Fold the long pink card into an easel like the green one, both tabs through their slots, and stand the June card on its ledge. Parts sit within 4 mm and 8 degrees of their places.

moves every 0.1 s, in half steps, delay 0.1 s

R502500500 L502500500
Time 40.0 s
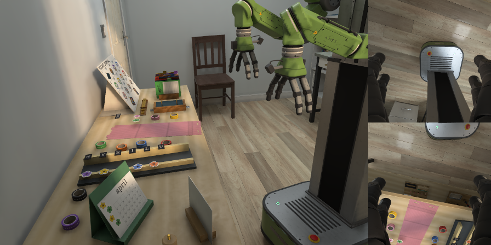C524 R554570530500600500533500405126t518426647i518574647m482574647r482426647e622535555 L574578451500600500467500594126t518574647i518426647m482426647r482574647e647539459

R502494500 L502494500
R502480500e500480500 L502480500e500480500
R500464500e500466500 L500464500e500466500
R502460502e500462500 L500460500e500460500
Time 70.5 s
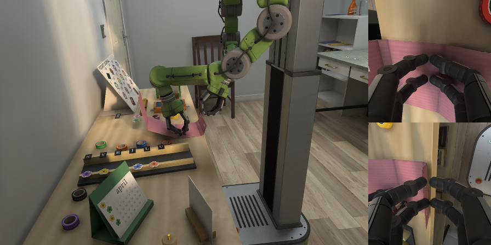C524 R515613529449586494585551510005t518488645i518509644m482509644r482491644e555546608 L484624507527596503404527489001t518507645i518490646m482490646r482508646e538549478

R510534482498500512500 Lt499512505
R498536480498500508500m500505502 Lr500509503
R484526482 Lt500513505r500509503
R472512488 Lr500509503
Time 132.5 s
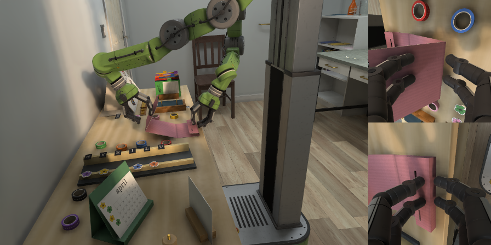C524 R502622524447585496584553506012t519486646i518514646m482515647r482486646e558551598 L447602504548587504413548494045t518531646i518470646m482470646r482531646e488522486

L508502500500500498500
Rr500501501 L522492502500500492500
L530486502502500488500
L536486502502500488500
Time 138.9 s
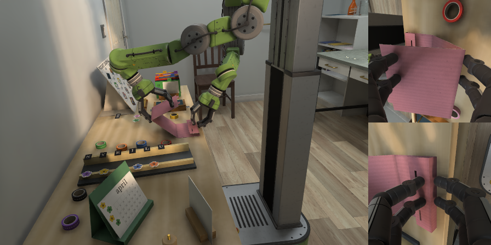C524 R502622524447585496584553506012t519486646i518514646m482515647r482486646e558551598 L463597505555583504417555493094t518555647i518445646m482445646r482555647e499523485

Rr500500501 L486476498500500494500t500495500i500503500m500503500r500497500
L492486498t500489500i500509500m500509500r500491500
L494496498t500487500i500513500m500513500r500488500
L494502498500500502500i500513500m500513500r500488500
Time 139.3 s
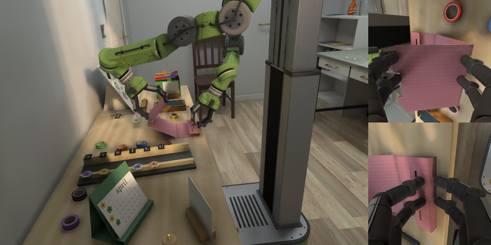C524 R502622524447585496584553506012t519486646i518514646m482515647r482486647e558551598 L460593505559580505420559493082t518548647i518450646m482450646r482550647e494519485

Rr500500499 L494504498i500512500m500512500r500488500
L496504498t500497500i500512500m500512500r500488500
L496504498t500496500i500505500m500505500r500490500
L496504500500500502500t500493500i500505500m500505500r500495500
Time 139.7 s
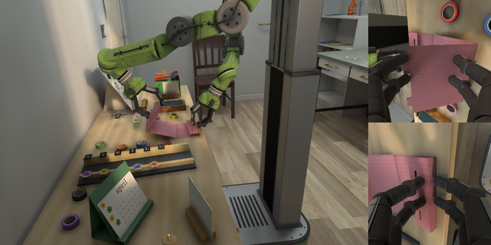C524 R502622524447585496584553506012t519486646i518514646m482515647r482486647e558551598 L458594504559581505419559493061t518541647i518465646m482465646r482536647e493520486

L496504500t500499500i500502500m500502500
L496504498t500496500i500508499m500508499r500493499
L496502498t500496500i500509499m500509499r500492499
L496504498t500495499
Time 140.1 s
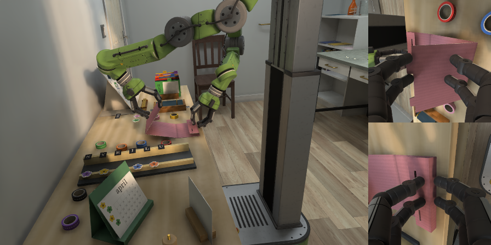C524 R502622524447585496584553506012t519486646i518514646m482515647r482485646e558551598 L457596504558581504419558493051t518536647i518470646m482470646r482530646e492520486

L494504500500500502500t500495499i500505499m500505499r500495499
L496504498t500498500i500495501m500495501r500505501
L496504498t500499501
L496502498
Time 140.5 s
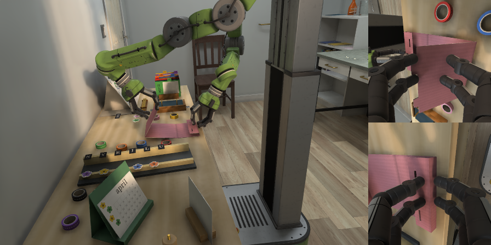C524 R502622524447585496584553506012t519486646i518514646m482515647r482485646e558551598 L455597504558581504419558493042t518531646i518473646m482473646r482527646e490520486

L496504498500500502500
hold
hold
hold
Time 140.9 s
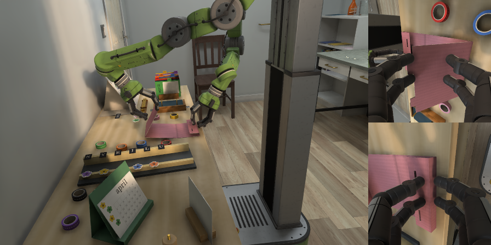C524 R502622524447585496584553506012t519486646i518514646m482515647r482485646e558551598 L454597504557582504418557493046t518531647i518469647m482469647r482531647e490520486

L498510500500500502500
L490522500500500506500
Rr500501501 L482536498500500510500
L476546498500500514500
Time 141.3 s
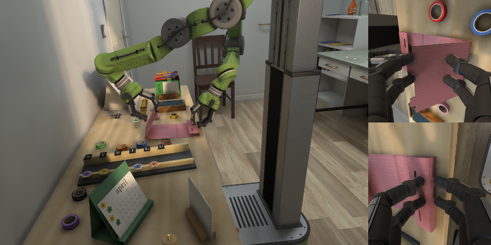C524 R502622524447585496584553506012t519486646i518514646m482515647r482485646e558551598 L453600504556583504418556493046t518531647i518469647m482469647r482531647e489521486

L472546498500500516500e492508502
L470544498498500520500i500503500m500503500
Rr500501499 L468540496498500522500m500502500
Rr500500499 L466536496498500524500
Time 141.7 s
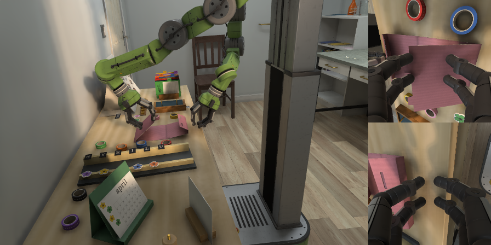C524 R502622524447585496584553506013t519486646i518514646m482515647r482486647e558552598 L447610504546589504411546493047t518531647i518468647m482468647r482531647e487523486

L470534496498500524500
L474530498498500522500
L478526496498500520500
L482520498500500516500
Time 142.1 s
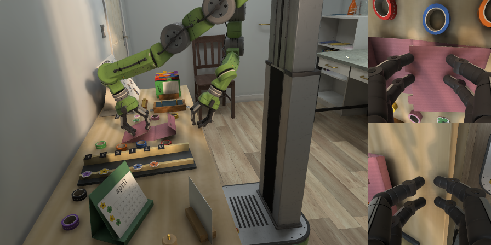C524 R502622524447585496584553506013t519486646i518514646m482515647r482486646e558552598 L440617503532595503405532493046t518531647i518469647m482469647r482531647e489526486

L492508498500500506500
L502490498500500498500
L510472500502500488500
L518462500502500482500
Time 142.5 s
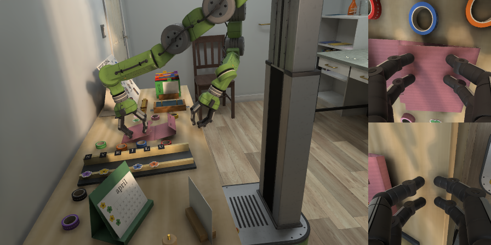C524 R502622524447585496584553506013t519486646i518514646m482515647r482486646e558552598 L438618503529596503405529493046t518531647i518469647m482469647r482531647e488525486

L522454500502500480500
L530460500502500480500e488480500
L532462502502500480500e496490500
L532466502502500480500e492480500
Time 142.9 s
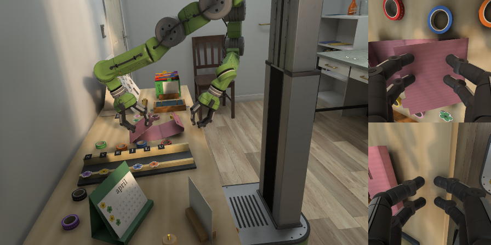C524 R502622524447585496584553506013t519486646i518514646m482515647r482486646e558552598 L442610503542591504410542493046t518531647i518469647m482469647r482531647e484519487

L530472502502500482500e486472502
L528476500500500486500e498496500
L526484500500500488500e516520498
L522488500500500492500e516530496
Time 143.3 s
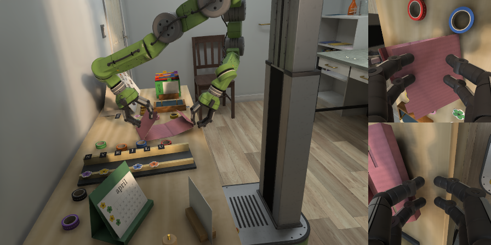C524 R502622524447585496584553506013t519486646i518514646m482515647r482486646e558552598 L448605504552585504415552493046t518531647i518469647m482469647r482531647e484519487

L514492500
L508494500
hold
hold
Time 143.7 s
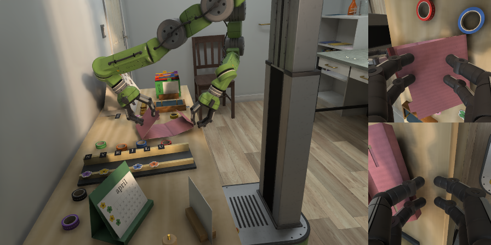C524 R502622524447585496584553506013t519486646i518514646m482515647r482486646e558552598 L450604504554584504416554493046t518531647i518469647m482469647r482531647e486522486

hold
R508496500502500498500 L496492494500488502500
R512492500502500496500 L490484490500476506500
R516486502500500494500 L482478486498470512500
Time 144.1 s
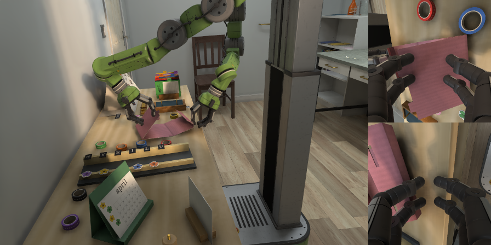C524 R503622524448585496585552506013t519486646i518514646m482515647r482486646e558552598 L449603504553585507416553489046t518531647i518469647m482469647r482531647e488524484

R518484502500500492500t500497500i500504500m500503499r500496500 L478476484496470514500
R518482502502500490500t500491500i500509500m500509499r500491500 L474474484496476518500
R514482500502500490500t500486500i500514500m500514500r500486500 L470476484494484520500
R508482502502500488500t500484500i500516500m500516500r500484500e508492494 L466480486492492522500
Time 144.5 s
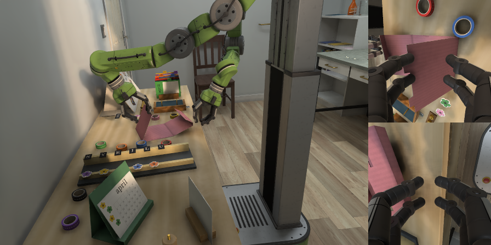C524 R506618524453588497588547507023t519480646i518519646m482519646r482481646e559551599 L443598501541590514414543472046t518531647i518469647m482469647r482531647e493530481

R506480502502500486500e512490490 L462482488492498524500e510514500
R504480502502500484500m500507500 L460484488492500526500e508516502
R504480502502502482500 L458484486490500524500t500502500i500497500m500497500r500502500e508510502
R502478500502502480500 L462480488490500522500t500508500i500492500m500492500r500508500
